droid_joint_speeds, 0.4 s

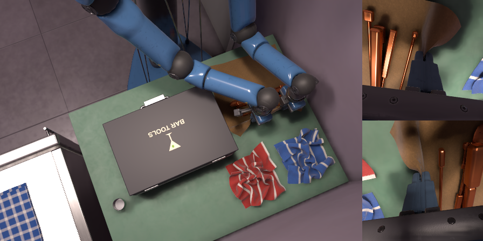R joints -44 36 66 -2 -100 -47, 496 174 51, 5 0 -100, -100 -2 -5, 2. L joints 13 12 104 1 -113 -101, 495 306 51, 5 0 -100, 100 2 5, 2. Torso joints 632. Base. Camera 674 -210 1339, -21 8 -97, 37 93 0

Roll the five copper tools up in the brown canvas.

[0.00, 0.00, 0.00, 0.00, 0.00, 0.00, 1.00, 0.00, 0.00, 0.00, 0.00, 0.00, 0.00, 1.00, 0.000, 0.000, 0.000, 0.000]
